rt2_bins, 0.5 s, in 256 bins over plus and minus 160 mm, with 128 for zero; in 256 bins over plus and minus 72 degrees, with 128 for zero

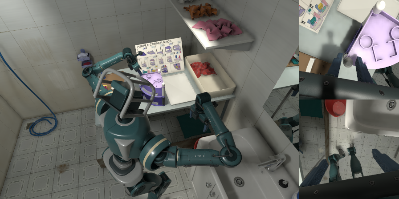R 381 -202 227, 0 0 -100, -18 -98 0, 110. L 417 388 241, 33 -8 -94, -25 -97 0, 33. Base. Camera -224 -542 1165, 41 54 -74, 75 -66 -6

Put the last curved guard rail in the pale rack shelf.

0 128 128 128 128 128 128 0 113 160 150 129 135 126 166 128 128 128
